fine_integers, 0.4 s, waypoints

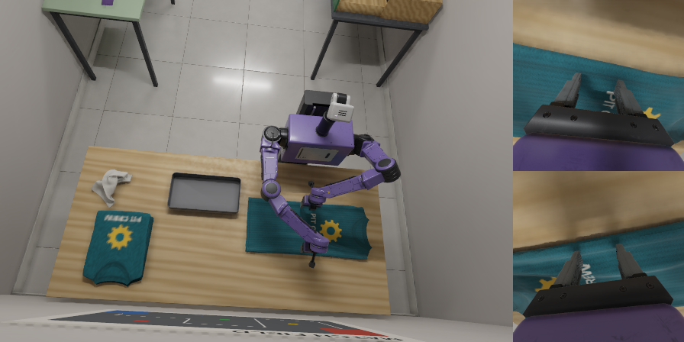R 601 -6 846, 0 0 -100, -1 -100 0, 62. L 363 -4 846, -1 0 -100, 1 100 0, 62. Base. Camera 841 -426 2479, -38 7 -92, -5 99 10
60110,-594,84634,31412,-153,0,6195,36277,-375,84641,-198,-31360,-1,6185,0,0,0

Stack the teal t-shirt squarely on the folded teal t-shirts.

60051,-580,81544,31421,-128,-11,6195,35563,-335,81580,-229,-31371,-5,6185,27,-1,9
